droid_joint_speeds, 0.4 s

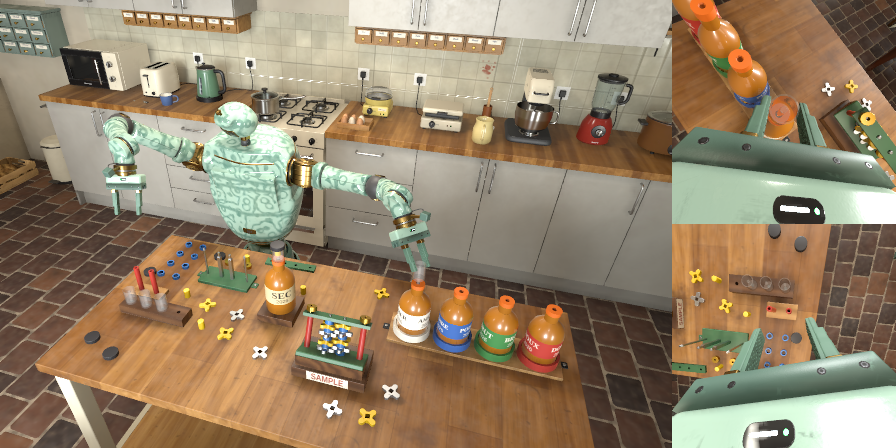R joints -30 140 61 95 138 -87 -125, 576 -212 319, 37 11 -92, 31 -95 2, 58. L joints 116 81 -80 66 -144 90 0, 521 745 277, 47 47 -75, 70 -72 -2, 37. Torso joints 226. Base. Camera 1614 782 1106, -81 -22 -54, -28 96 2

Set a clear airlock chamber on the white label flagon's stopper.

[0.00, 0.00, 0.00, 0.00, 0.00, 0.00, 0.00, 0.47, -0.13, 0.04, -0.02, 0.04, 0.10, -0.16, 0.13, 1.00, -0.001, 0.000, 0.000, 0.000]
